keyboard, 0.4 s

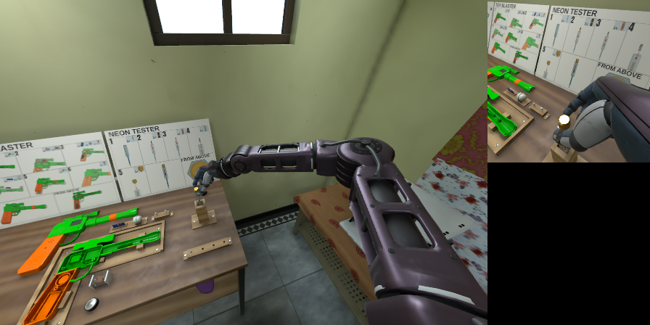R -153 391 370, -52 77 -37, -56 2 83, 11, tips 13 23 104, 13 56 106, 6 36 62, -8 34 55, -18 33 50. Base. Camera 561, 0 60 80, 100 0 0

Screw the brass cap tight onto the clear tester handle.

> d1 f1 w2 k17 q16 j17 x1
